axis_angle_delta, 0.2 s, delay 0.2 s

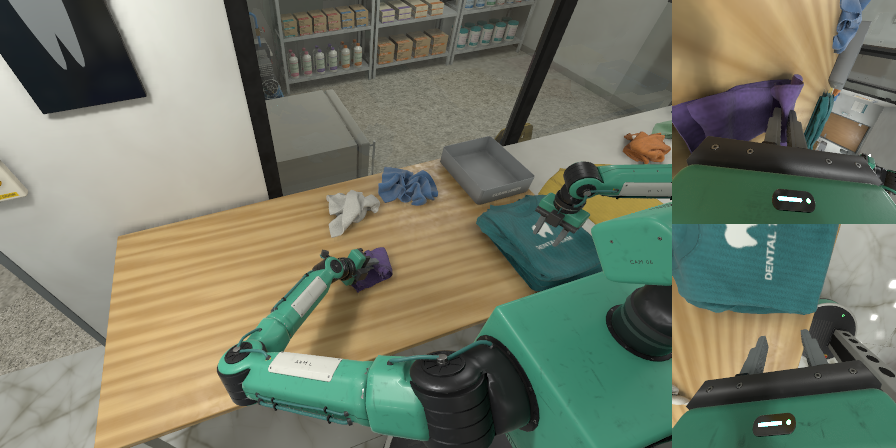R 420 -320 200, -1 0 -100, -94 -35 1, 49. L 590 140 43, 26 -81 -52, 17 -49 85, 9. Base. Camera -24 441 990, 64 -19 -74, -30 -95 -2

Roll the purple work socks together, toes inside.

right position: 0.0 0.0 0.0
left position: 0.0 0.0 0.3; rotation: 0.99 0.12 -0.01 0.5; gripper: 2.4
base: 0.0 0.0 0.0
